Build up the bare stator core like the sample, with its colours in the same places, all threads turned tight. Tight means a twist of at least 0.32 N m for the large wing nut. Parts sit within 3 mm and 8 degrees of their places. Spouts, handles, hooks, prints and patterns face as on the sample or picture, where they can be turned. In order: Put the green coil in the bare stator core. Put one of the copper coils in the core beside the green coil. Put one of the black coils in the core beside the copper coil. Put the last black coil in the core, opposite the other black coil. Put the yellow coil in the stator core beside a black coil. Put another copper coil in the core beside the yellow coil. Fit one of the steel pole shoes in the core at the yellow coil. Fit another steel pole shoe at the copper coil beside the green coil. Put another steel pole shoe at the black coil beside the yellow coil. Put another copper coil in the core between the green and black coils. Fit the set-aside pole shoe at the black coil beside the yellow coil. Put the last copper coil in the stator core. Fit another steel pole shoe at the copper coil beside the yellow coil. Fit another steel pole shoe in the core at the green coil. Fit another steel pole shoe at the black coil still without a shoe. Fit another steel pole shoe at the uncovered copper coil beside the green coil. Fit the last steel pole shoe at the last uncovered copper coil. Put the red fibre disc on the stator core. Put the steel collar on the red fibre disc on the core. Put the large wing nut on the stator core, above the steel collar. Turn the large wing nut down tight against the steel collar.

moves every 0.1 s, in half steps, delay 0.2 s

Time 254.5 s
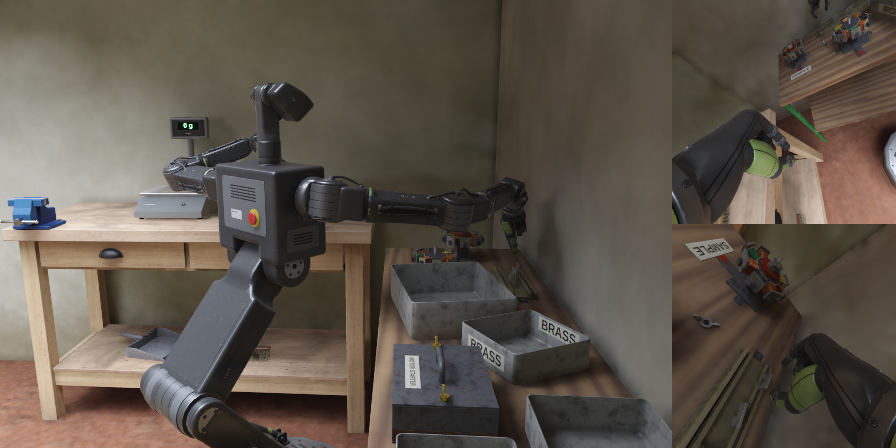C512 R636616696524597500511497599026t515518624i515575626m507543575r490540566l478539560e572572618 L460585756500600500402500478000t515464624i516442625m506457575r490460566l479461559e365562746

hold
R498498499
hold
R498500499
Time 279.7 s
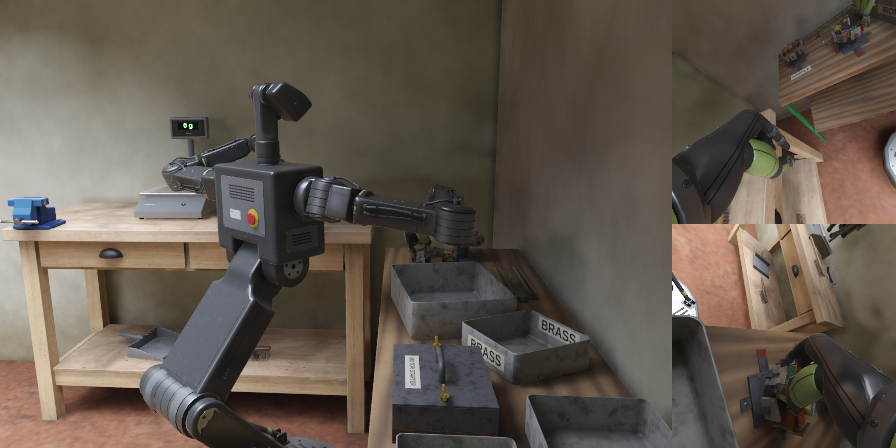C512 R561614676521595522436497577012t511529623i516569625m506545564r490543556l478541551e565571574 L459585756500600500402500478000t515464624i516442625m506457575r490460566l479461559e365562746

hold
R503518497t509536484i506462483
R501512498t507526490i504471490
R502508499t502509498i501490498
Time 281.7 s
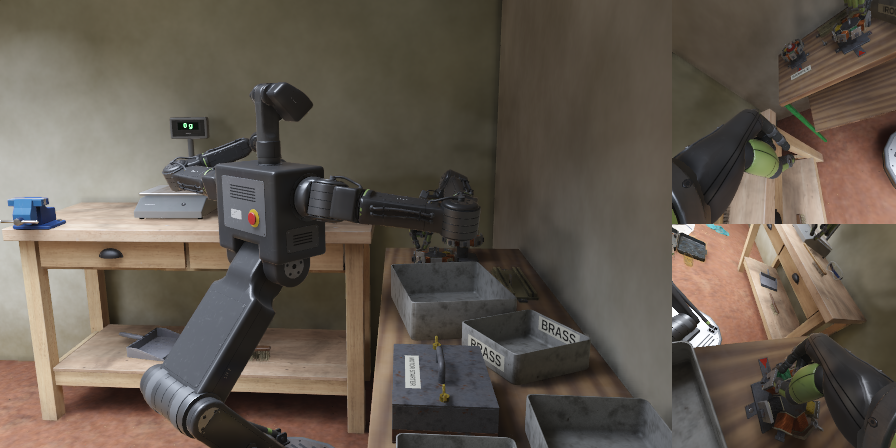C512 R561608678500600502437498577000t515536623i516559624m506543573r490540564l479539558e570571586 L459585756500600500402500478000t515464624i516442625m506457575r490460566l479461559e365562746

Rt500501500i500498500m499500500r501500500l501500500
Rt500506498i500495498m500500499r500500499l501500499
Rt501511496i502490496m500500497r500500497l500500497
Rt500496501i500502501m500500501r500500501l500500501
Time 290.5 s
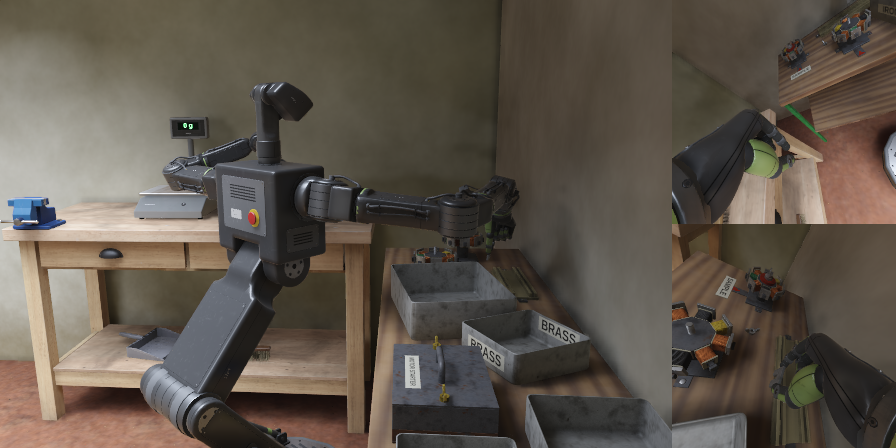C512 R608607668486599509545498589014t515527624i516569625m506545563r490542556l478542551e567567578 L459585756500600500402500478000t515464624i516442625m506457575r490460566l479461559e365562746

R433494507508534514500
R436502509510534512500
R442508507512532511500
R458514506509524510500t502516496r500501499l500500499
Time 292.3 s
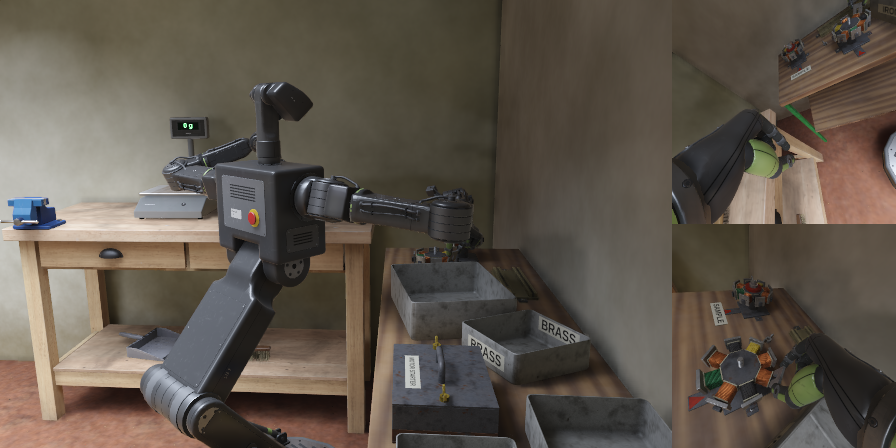C512 R585611672477592533578498562014t515527624i516569625m506545563r490543556l478542550e561567565 L459585756500600500402500478000t515464624i516442625m506457575r490460566l479461559e365562746

R499502502492500494500
R495498506481500487500
R491496511477500480500
R491498513474500476500e523500543
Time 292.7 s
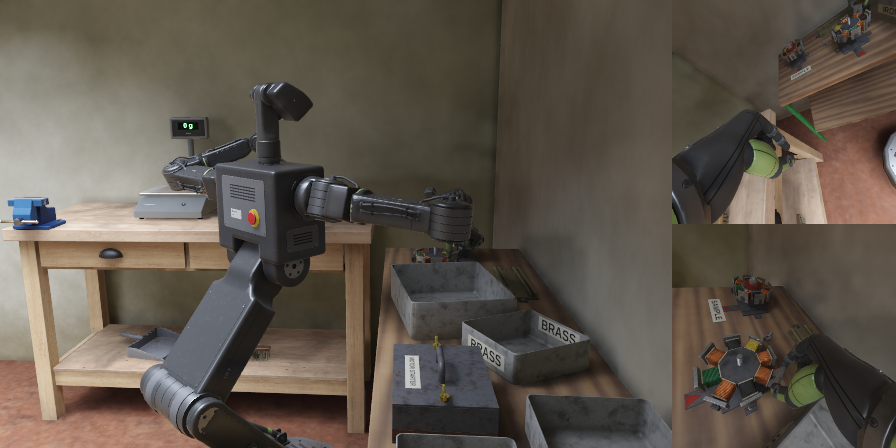C512 R584612672480594529578498562015t516527624i516569625m506545563r490543556l478542550e561567566 L459585756500600500402500478000t515464624i516442625m506457575r490460566l479461559e365562746

R491502511472500477500e525496547
R492506509475502480500
R495506506486500488500
R498506501494500495500
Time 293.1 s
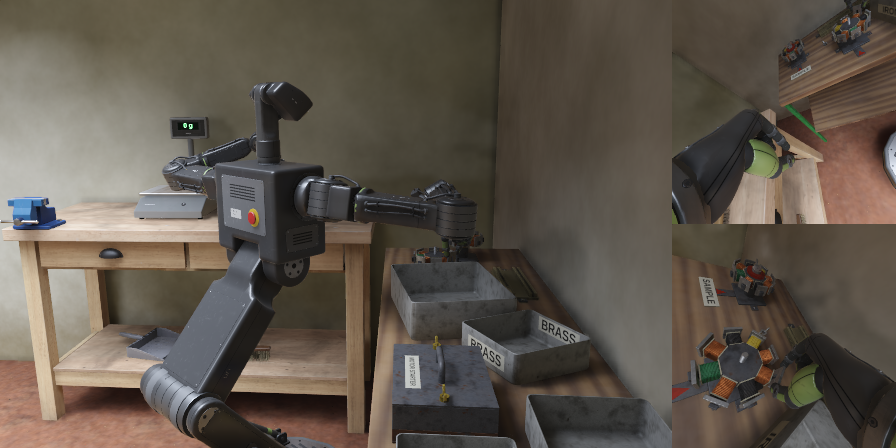C512 R583612673494599512578497562015t517527624i516568625m506545563r490543556l478542550e566567574 L459585756500600500402500478000t515464624i516442625m506457575r490460566l479461559e365562746

hold
hold
R501512496t501520494i502481494r500500501l500500501
R501518496t502533487i504469487m500500501
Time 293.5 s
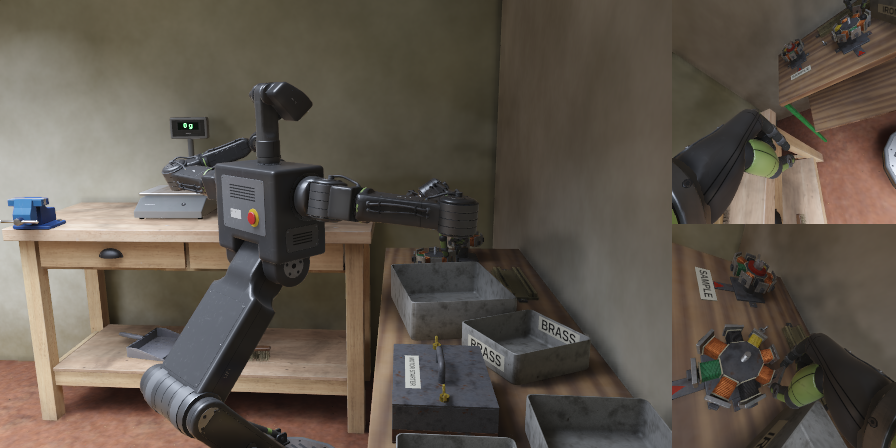C512 R583612674500600506578497562015t517527624i516568625m506545563r490543556l478542550e567567578 L459585756500600500402500478000t515464624i516442625m506457575r490460566l479461559e365562746

R498524494t504541481i507461481
R498528494
R500530494t507540481i503461480m500500499
R499532496i507461481r500500499
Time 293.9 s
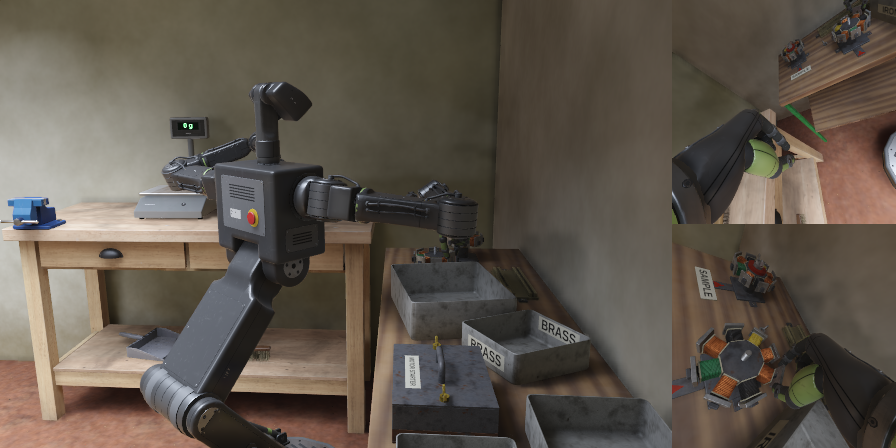C512 R583613674500600507578495562013t514528624i517568625m506545564r490543557l478542551e567568578 L459585756500600500402500478000t515464624i516442625m506457575r490460566l479461559e365562746

R499530496t506540480i507461481
hold
hold
hold
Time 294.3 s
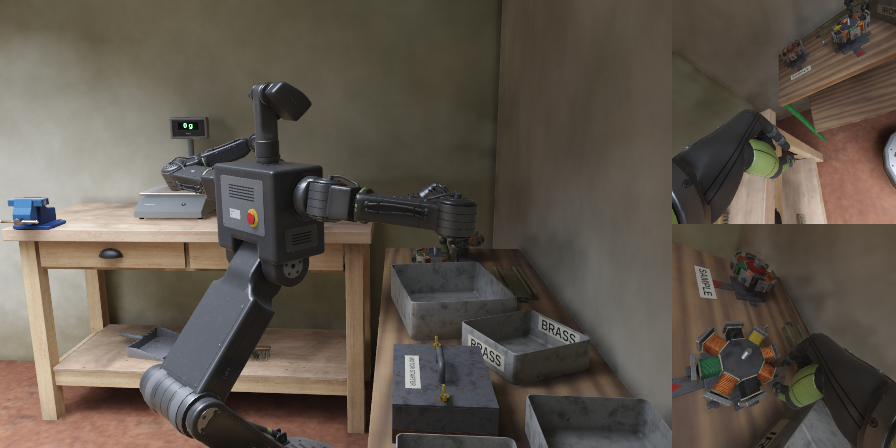C512 R583614673501600507578495562012t514530623i515569625m506545563r490543556l478542551e567568577 L459585756500600500402500478000t515464624i516442625m506457575r490460566l479461559e365562746

R499520498t506536483i507461482l501500499
R500514500t504527490i504470490
R500508500t501509498i501489498l500501500
R499502498t500499500i501501500l499500501
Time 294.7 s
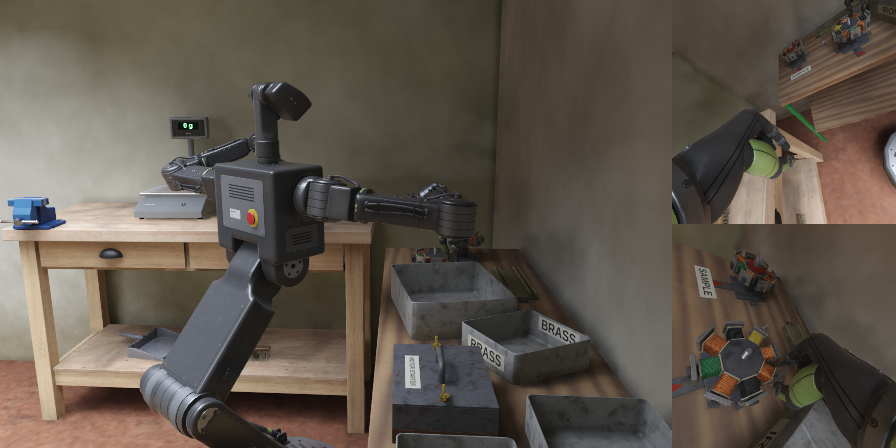C512 R583614673501600507578495562012t514530623i514570625m506545563r490543556l478542551e567568577 L459585756500600500402500478000t515464624i516442625m506457575r490460566l479461559e365562746

Rt500498500i501503500
R500502500t501496499i501504500
R502490499498498501500t500497500
R502476501496498499500t502504501i500495500m500498512r500497510l502497508
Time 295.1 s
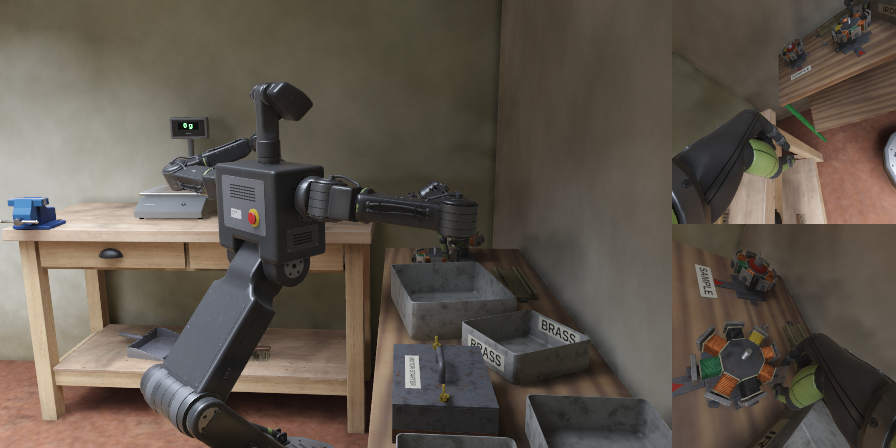C512 R583614673499600506578497562017t513527623i515573625m506545563r490543556l477542551e567568578 L459585756500600500402500478000t515464624i516442625m506457575r490460566l479461559e365562746

R502472501495498497500t501509501i499489500
R502474501495498497500t501506501i500489500l501499506
R502482499t501504499i501498499m500501502
Rt501509498i501493498m500501498r500501499l500501499
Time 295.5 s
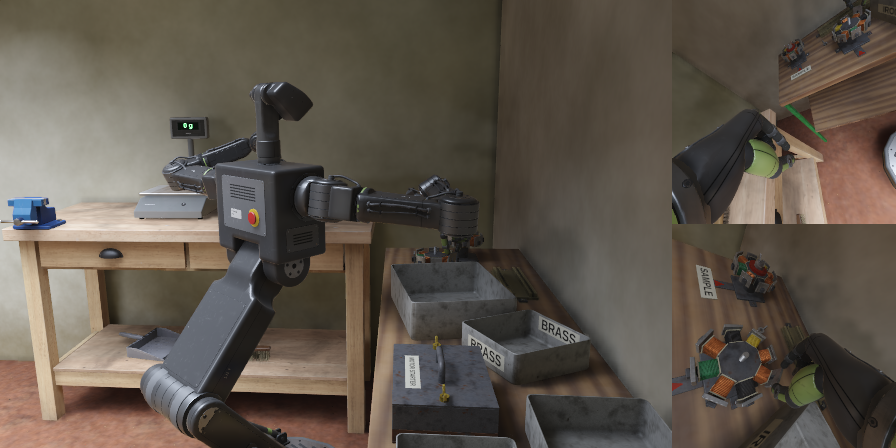C512 R583610674500600503577498563011t514529625i515567625m507543573r490540565l479539559e568567579 L459585756500600500402500478000t515464624i516442625m506457575r490460566l479461559e365562746

Rt501510497i501493498m500500497r500501498l500500498
Rt500501501i500499501m500500501r500500501l500500501
R500498500i499501502
Ri499501502
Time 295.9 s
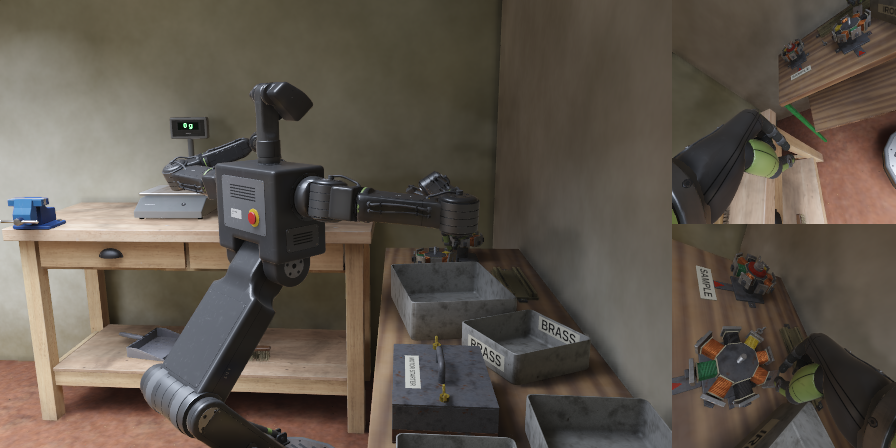C512 R583608674501600502577498564000t516538623i516560624m507544572r490540564l478539558e568566580 L459585756500600500402500478000t515464624i516442625m506457575r490460566l479461559e365562746

Rt500501500i500499500
Rt501512496i502488496m500500498r500500498l501500498
Rt500499500i500498500m499500500r499500500l501500500
Rt500496501
Rt499494502m500500501r500500501
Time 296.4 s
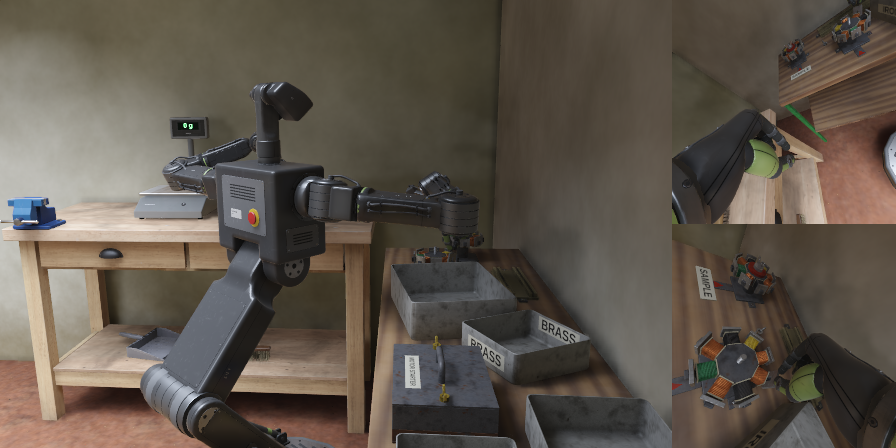C512 R583608674501600502577498564000t516541623i516555624m507544573r490540565l479539559e568566580 L459585756500600500402500478000t515464624i516442625m506457575r490460566l479461559e365562746

hold
hold
R501500498
hold
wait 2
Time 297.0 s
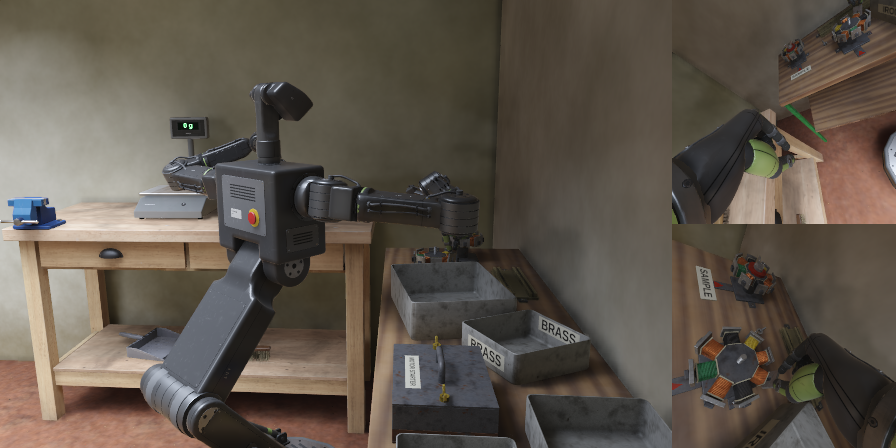C512 R583608674501600502577498564001t515535625i516559626m506544574r490540566l479539560e568566580 L459585756500600500402500478000t515464624i516442625m506457575r490460566l479461559e365562746

R498504501
R494510500
R492514500
R493520498t501500500
R495526497
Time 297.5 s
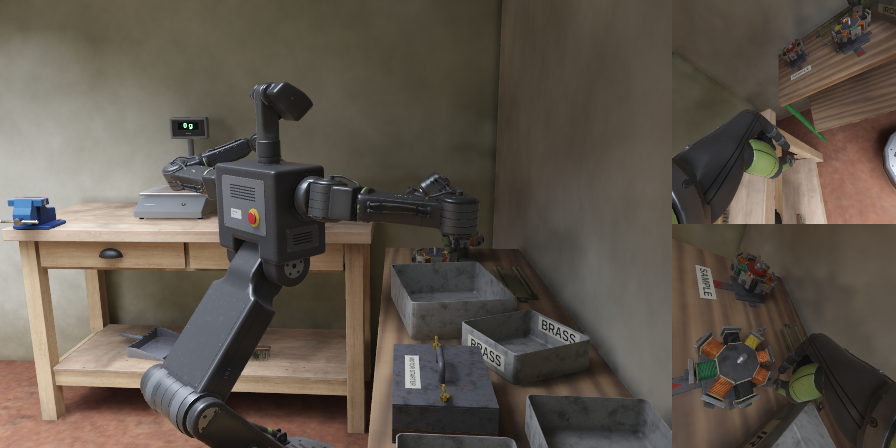C512 R583609674501600502577498564001t515535625i516559626m506544574r490540566l479539560e568566580 L459585756500600500402500478000t515464624i516442625m506457575r490460566l479461559e365562746

R496534495
R498542494t502499500
R498548494
R500550492
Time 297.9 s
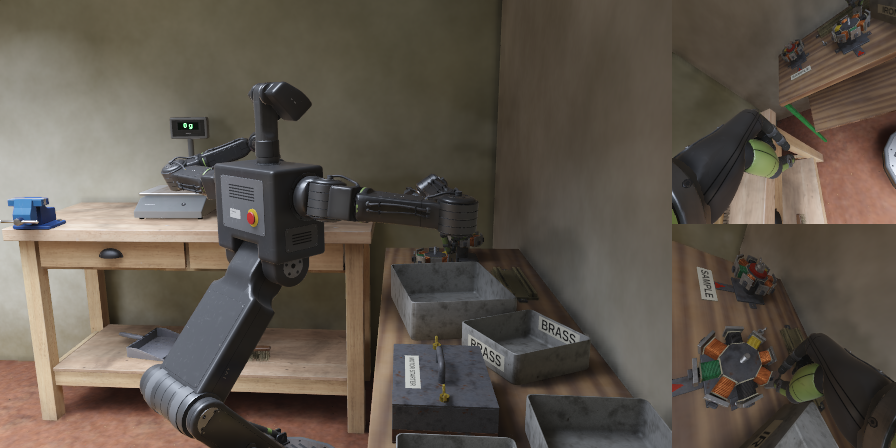C512 R582610674502600504577496564001t514535624i516558625m506544574r490540566l479539560e568567580 L459585756500600500402500478000t515464624i516442625m506457575r490460566l479461559e365562746

R502550491495500506500
R501546489t502500500
hold
Ri500501501
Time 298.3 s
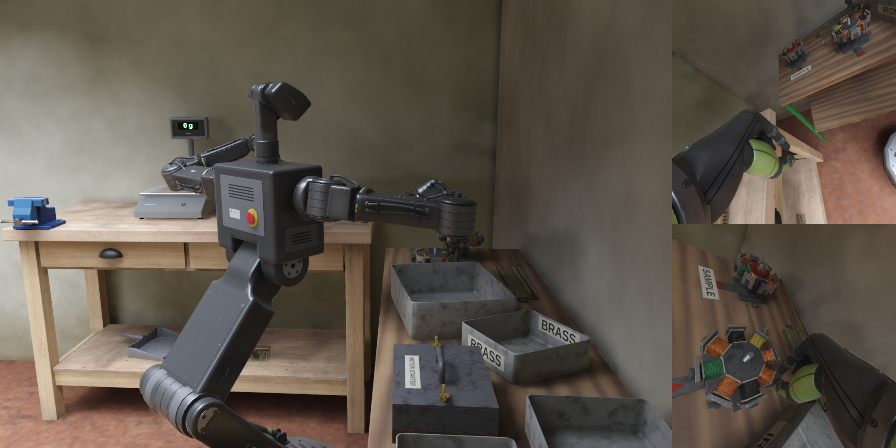C512 R582612675502600504577495564001t515535624i516558625m506544574r490540566l479539560e568568579 L459585756500600500402500478000t515464624i516442625m506457575r490460566l479461559e365562746

Rt502499501
R501536489i500501500
R502528491
R503520495i499501500
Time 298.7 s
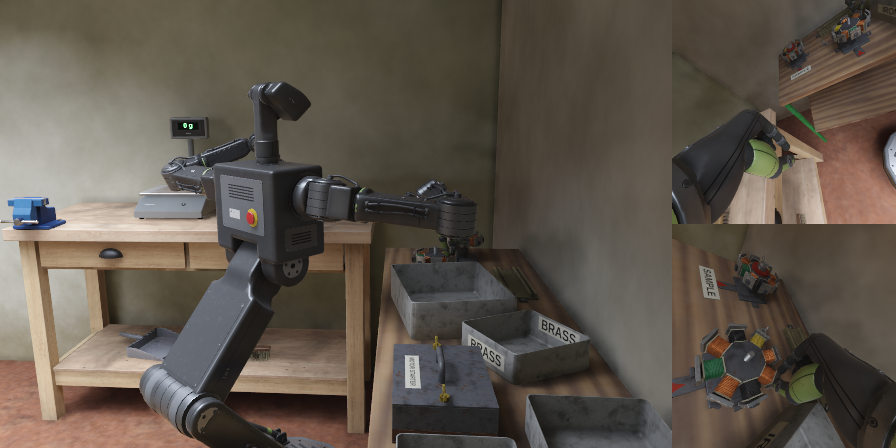C512 R582612675502600505577495564001t515535624i516558626m506544574r490540566l479539560e568568579 L459585756500600500402500478000t515464624i516442625m506457575r490460566l479461559e365562747

R504510499
R502502499t501497501
R502494499
R502486499t500498501e502486501
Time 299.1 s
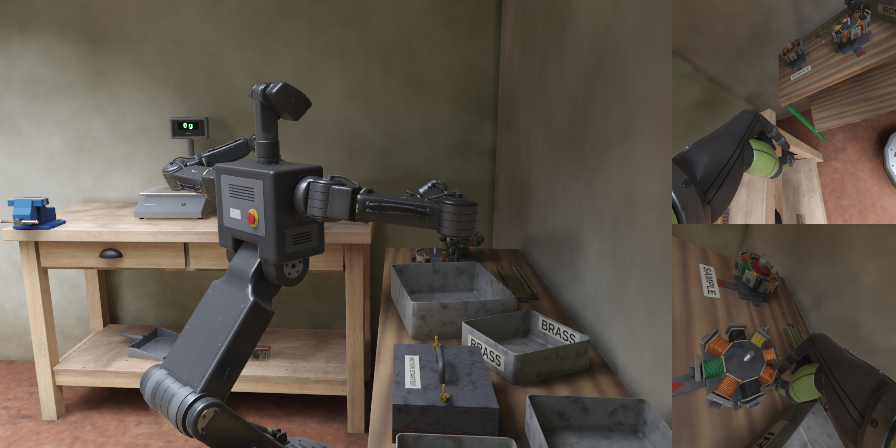C512 R582612675501600503577497564000t516536624i516559625m506544574r490540566l479539560e568568580 L459585756500600500402500478000t515464624i516442625m506457575r490460566l479461559e365562747

R501472498t499500500e501484502
R501464496i500499500
R500474492t499501499
R500488492
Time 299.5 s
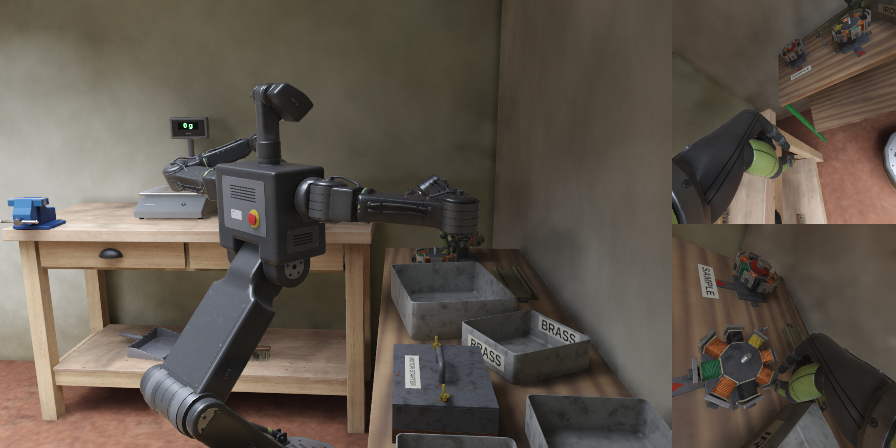C512 R583609674500600502577498564003t516533625i516560626m506544574r490540566l479539560e568566580 L459585756500600500402500478000t515464624i516442625m506457575r490460566l479461559e365562746

R500494494
hold
hold
hold
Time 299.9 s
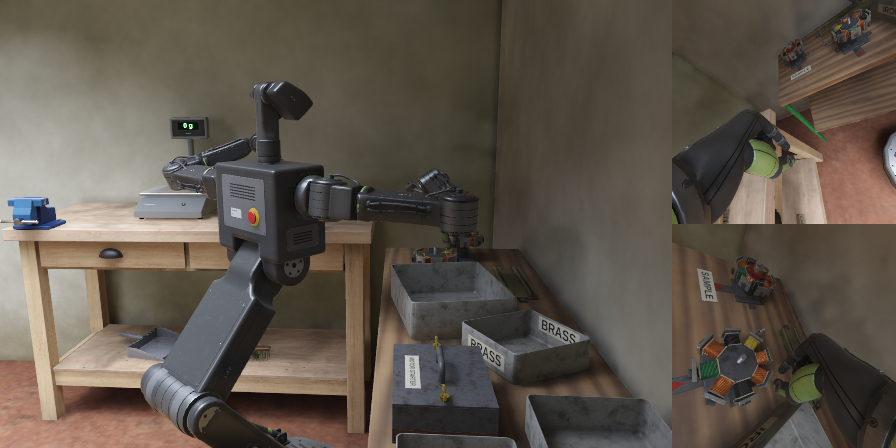C512 R583606673500600502577498564002t515534624i516559626m506544574r490540566l479539560e568565579 L459585756500600500402500478000t515464624i516442625m506457575r490460566l479461559e365562746

Rt500499500i500503500
Rt499490502i499514502
Rt499473503i498530502
Rt500463500i499535499
Rt501465497i501531496
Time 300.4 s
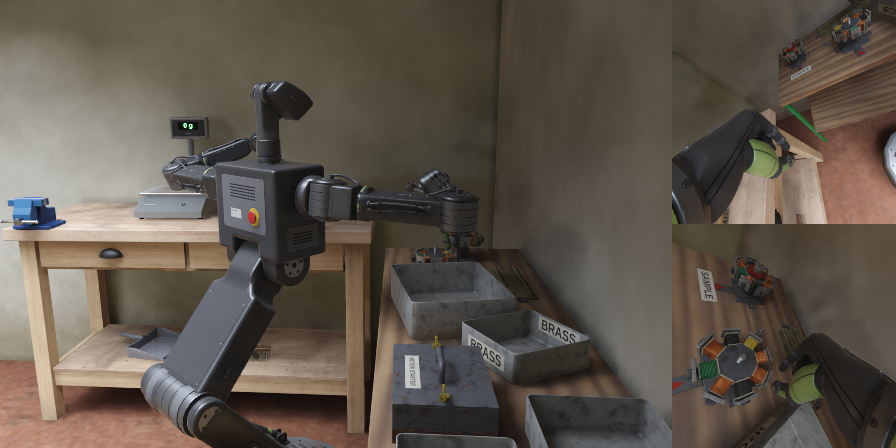C512 R583606673500600502577498564007t515532625i515563626m506544574r490540566l479539560e568565579 L459585756500600500402500478000t515464624i516442625m506457575r490460566l479461559e365562746

Ri501518496
hold
hold
hold
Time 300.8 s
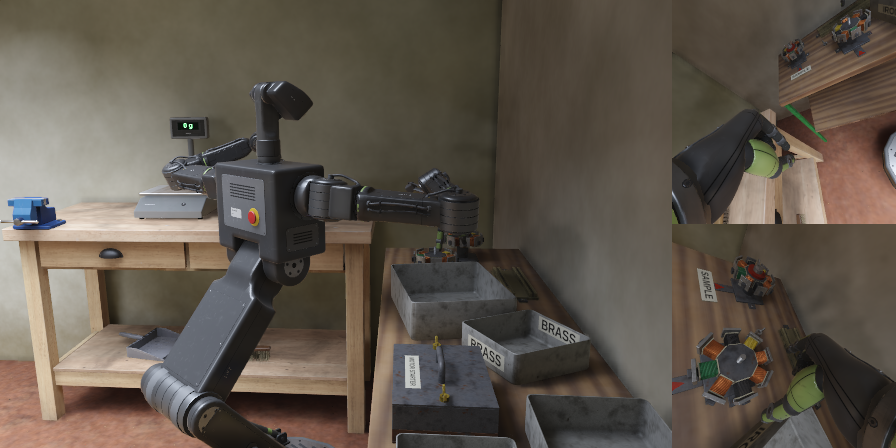C512 R583606673500600502577498564069t515490623i515605624m506544574r490540566l479539560e568565579 L459585756500600500402500478000t515464624i516442625m506457575r490460566l479461559e365562746

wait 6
R502484493501502502500t500513502i500494502
R506470486501506502500t500517500i500489502
R518456461500512500500t500516496i500489501
R527450438500518500500t500510492i500489497
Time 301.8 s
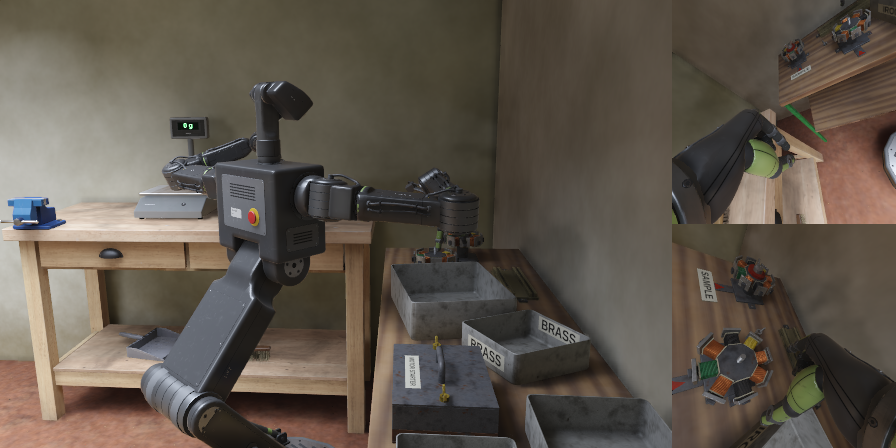C512 R583605673500600502577499563068t515491623i515604624m506544574r490540566l479539560e568565579 L459585756500600500402500478000t515464624i516442625m506457575r490460566l479461559e365562746

R536456418500522500500i500490491
R540466411498522501500t499502495
R541476408498522501500t500502498i500499499
R543482406500522500500t500500499i500500498
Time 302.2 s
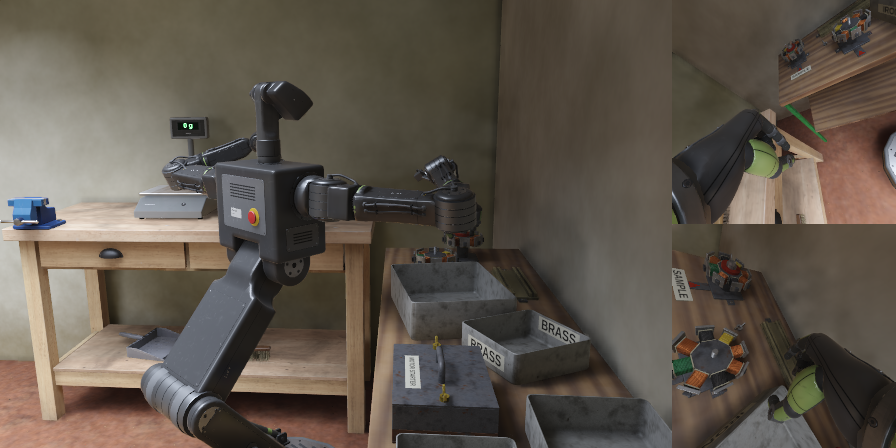C512 R587596663500600502583499555043t516508618i515589624m506544574r490540566l479539560e564562570 L459585756500600500402500478000t515464624i516442625m506457575r490460566l479461559e365562746

R545488405500522500500t499500500
R543494406498522501500t500499500
R543500408498522501500
R545502407500522500500e461502460
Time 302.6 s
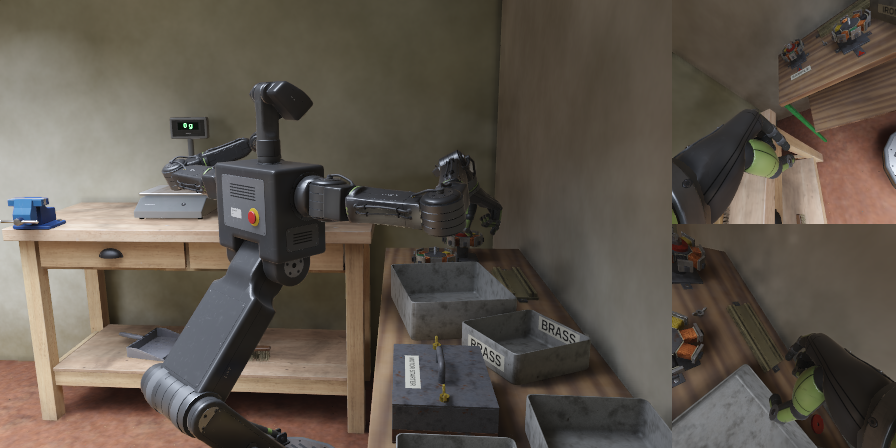C512 R597592643500600502592499540039t515510615i515584618m506544574r490540566l479539560e554561557 L459585756500600500402500478000t515464624i516442625m506457575r490460566l479461559e365562746

R545508407500522500500e464504465
R543514408500522500500e466504469
R541518408498522501500e467500472
R542526410498522501500e470500476
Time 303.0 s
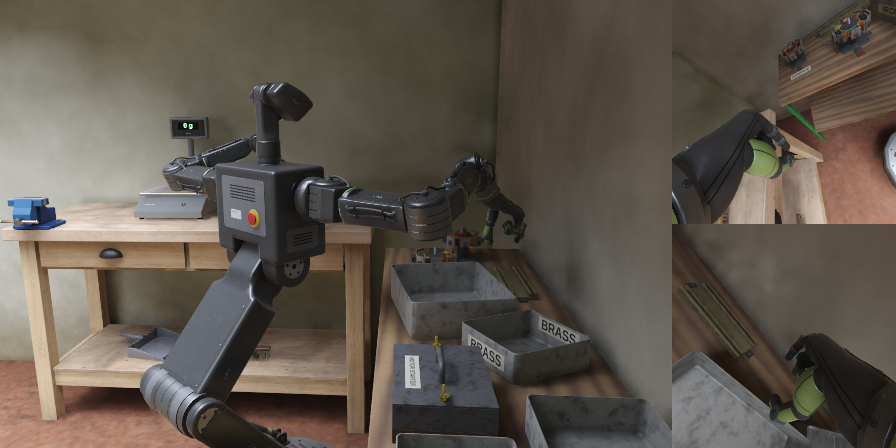C512 R607592622500600502597500524039t515509615i515584616m506544574r490540566l479539560e545561548 L459585756500600500402500478000t515464624i516442625m506457575r490460566l479461559e365562746

R541534413500522500500e473500481
R539542415499522498500e479498485
R537552420498520499500e484500488
R533562429498518501500
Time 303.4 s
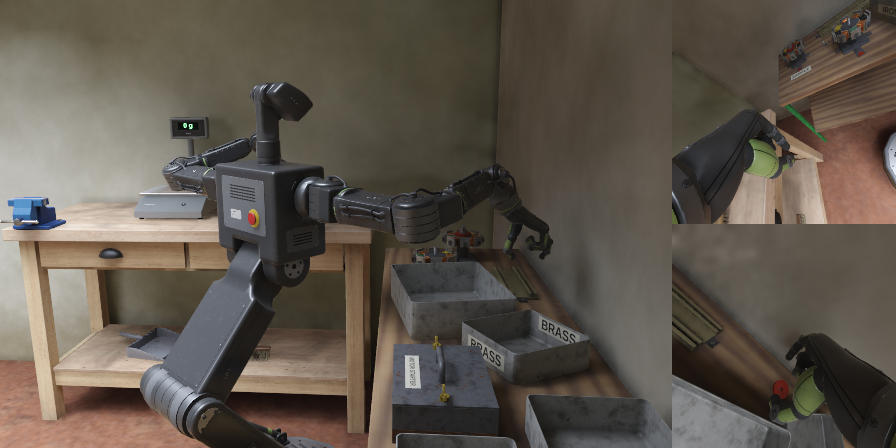C512 R617598599499600502600500506039t515509615i515584616m506544574r490540566l479539560e539561543 L459585756500600500402500478000t515464624i516442625m506457575r490460566l479461559e365562746

R526574442500516500500
R520584454499514498500
R510586472499510498500
R505578488
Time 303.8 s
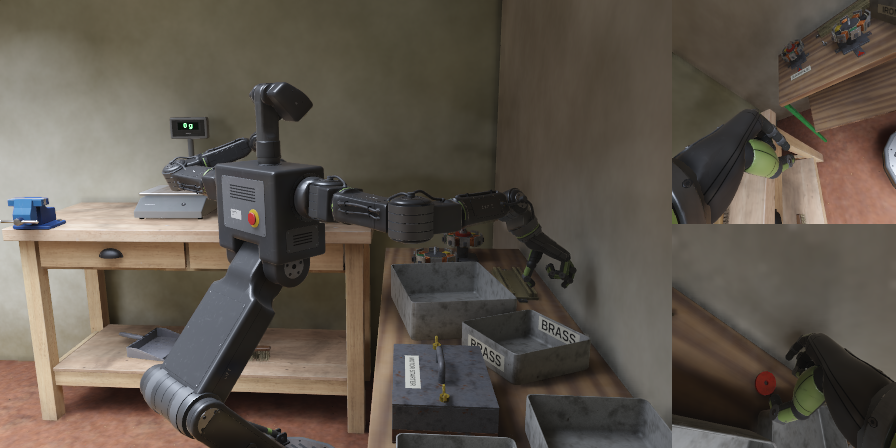C512 R624610585499600502600501493039t515509615i515584616m506544574r490540566l479539560e536561541 L459585756500600500402500478000t515464624i516442625m506457575r490460566l479461559e365562746

R501558498
R501540502
R499520502
hold
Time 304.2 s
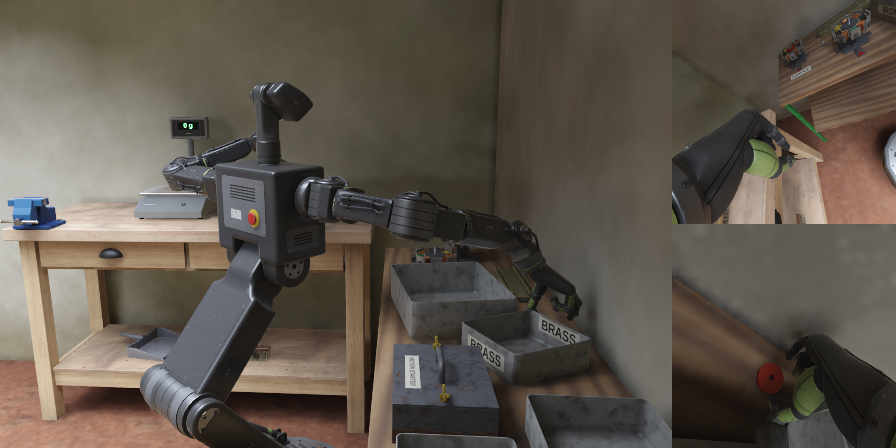C512 R626629579500600502599500487039t516509615i515584616m506544574r490540566l479539560e538561543 L459585756500600500402500478000t515464624i516442625m506457575r490460566l479461559e365562746

hold
hold
hold
hold
R501496502
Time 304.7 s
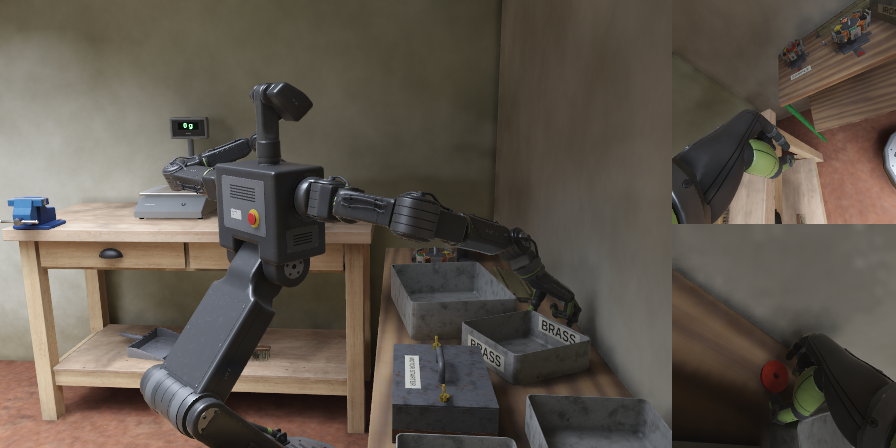C512 R626632579500600502599500487039t516509615i515584616m506544574r490540566l479539560e539561543 L459585756500600500402500478000t515464624i516442625m506457575r490460566l479461559e365562746

R499496504
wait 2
R500498500
R500500500
R502512501
R504524501
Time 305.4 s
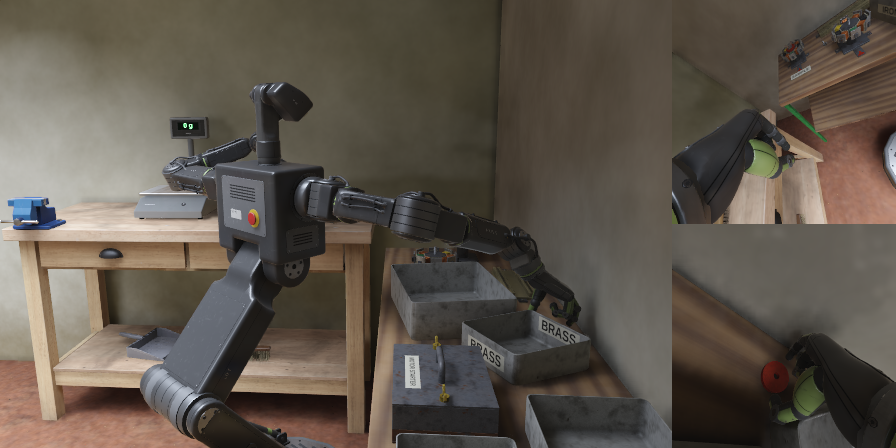C512 R626632580500600502599500487039t516509615i515584616m506544574r490540566l479539560e539561543 L459585756500600500402500478000t515464624i516442625m506457575r490460566l479461559e365562746

R504526501
R502522499t500503496i501495493
R500514500t500505493i500495493
R498506501t500505493i500496493
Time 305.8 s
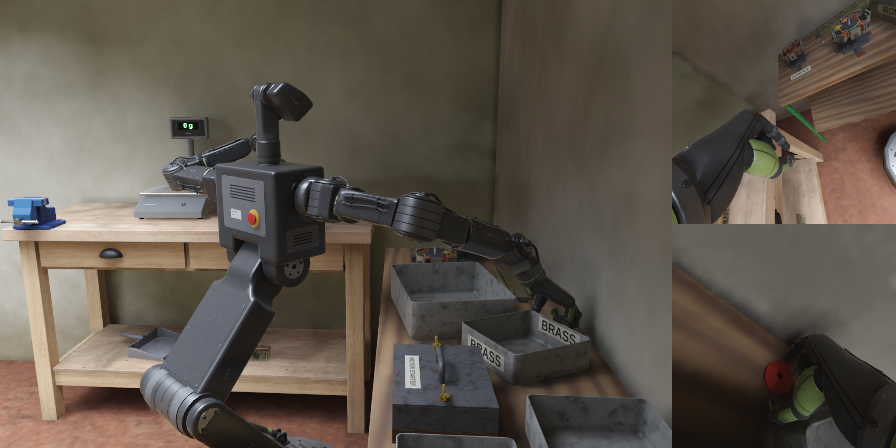C512 R627636579500600502599500487039t516509615i515584616m506544574r490540566l479539560e541561544 L459585756500600500402500478000t515464624i516442625m506457575r490460566l479461559e365562746

R499504502t500504495i500496497
R501504502t501504498i501496499
R500502500t500502500i500501500
R498502501498502501500t500503500i500498500m500500499r500500499l500500499
